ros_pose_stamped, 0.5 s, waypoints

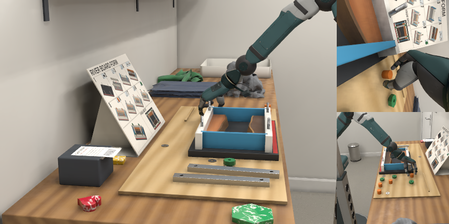R -94 -619 38, -43 -14 -89, 31 -95 0, 25, tips 15 19 124, 16 75 125, 6 44 74. Base. Camera 1685 -432 462, -96 -19 -23, -19 98 -1
pose: {position: {x: -0.0937, y: -0.6186, z: 0.0378}, orientation: {x: 0.960, y: 0.153, z: -0.231, w: 0.037}}
gripper: {position: 0.0251}
thumb: {thumb_x: 0.0155, thumb_y: 0.0192, thumb_z: 0.1244}
index: {index_x: 0.0156, index_y: 0.0748, index_z: 0.1253}
middle: {middle_x: 0.0059, middle_y: 0.0438, middle_z: 0.0745}
base: {forward: 0.0000, left: 0.0000, turn_left: 0.000}

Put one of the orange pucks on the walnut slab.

pose: {position: {x: -0.0936, y: -0.6187, z: 0.0352}, orientation: {x: 0.960, y: 0.152, z: -0.233, w: 0.037}}
gripper: {position: 0.0188}
thumb: {thumb_x: 0.0155, thumb_y: 0.0232, thumb_z: 0.1244}
index: {index_x: 0.0156, index_y: 0.0698, index_z: 0.1253}
middle: {middle_x: 0.0059, middle_y: 0.0438, middle_z: 0.0748}
base: {forward: 0.0001, left: 0.0000, turn_left: 0.000}
